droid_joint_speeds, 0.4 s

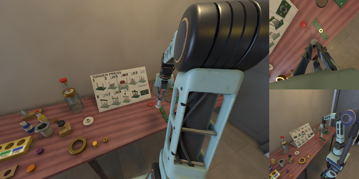R joints 16 11 -8 108 1 55 2, 449 -178 1124, 9 -5 -99, -44 -90 0, 19. Torso joints 423. Base. Camera 5 114 1574, 78 -19 -60, -24 -97 0

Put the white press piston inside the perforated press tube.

[0.00, 0.00, 0.00, 0.00, 0.00, 0.00, 0.00, 0.90, 0.000, 0.015, -0.171, -0.004]
